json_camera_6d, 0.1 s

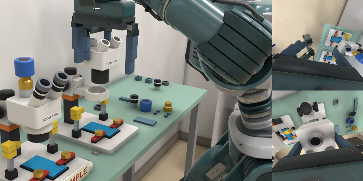R -125 -120 1112, -5 93 36, 52 -28 81, 96. L -65 -57 691, -5 93 35, -87 -21 44, 110. Base. Camera 541, 4 -94 -35
{"right": {"position": [-0.125, -0.120, 1.112], "rotation": [-0.854, -0.222, 0.471, 0.518, -0.282, 0.807], "gripper": 0.096}, "left": {"position": [-0.065, -0.057, 0.691], "rotation": [-0.484, 0.286, -0.827, -0.873, -0.212, 0.438], "gripper": 0.110}, "base": [0.000, 0.000, 0.000]}

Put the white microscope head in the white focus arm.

{"right": {"position": [-0.133, -0.114, 1.101], "rotation": [-0.871, -0.213, 0.442, 0.488, -0.281, 0.826], "gripper": 0.086}, "left": {"position": [-0.064, -0.057, 0.691], "rotation": [-0.485, 0.286, -0.827, -0.873, -0.213, 0.438], "gripper": 0.110}, "base": [0.000, 0.000, 0.000]}
